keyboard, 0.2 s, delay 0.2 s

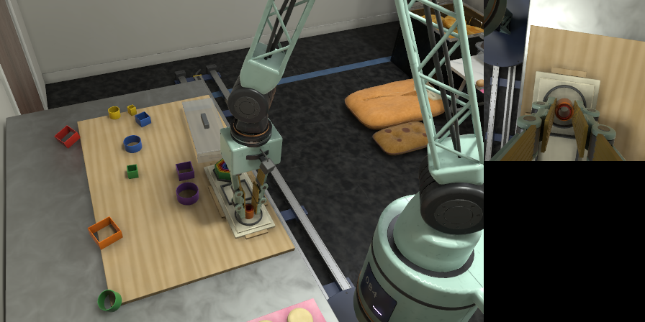R 26 862 754, 0 100 0, -93 0 -36, 27. Base. Camera 925, 1 68 73, 100 -1 0

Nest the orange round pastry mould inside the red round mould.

> r1 z14
